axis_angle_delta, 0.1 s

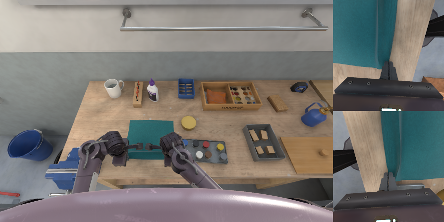R 334 -15 13, 2 0 -100, 100 0 2, 2. L 336 193 13, 2 0 -100, -100 0 -2, 1. Base. Head 0 56. Camera 121 0 739, 56 0 -83, 0 -100 0

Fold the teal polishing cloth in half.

right position: 0.3 -0.1 -0.2; rotation: -0.94 0.14 -0.32 0.2; gripper: 0.3
left position: 0.2 0.1 -0.4; rotation: 0.86 0.49 0.14 0.2; gripper: 0.3
base: 0.0 0.0 0.0
